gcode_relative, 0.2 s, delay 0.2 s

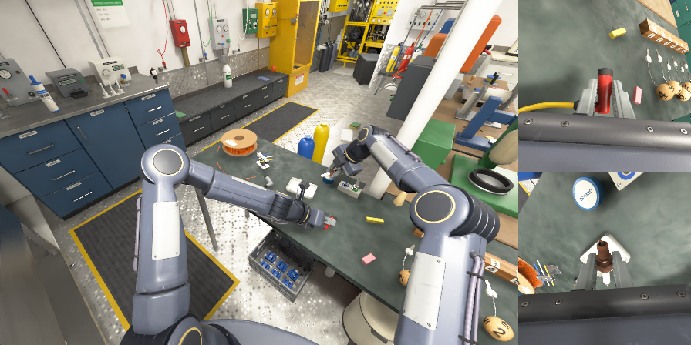R 699 -108 123, 23 34 -91, -77 -51 -38, 20. L 499 -107 75, 35 -75 -56, -53 -65 54, 20. Base. Camera 56 21 653, 72 19 -67, 25 -97 0

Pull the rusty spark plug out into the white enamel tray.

T1 G91 G1 X-1.9 Y30.6 Z-14.6 A2.5 B-1.1 C-5.6 S0.0
T2 G91 G1 X0.0 Y0.0 Z0.0 A0.0 B0.0 C0.0 S0.0
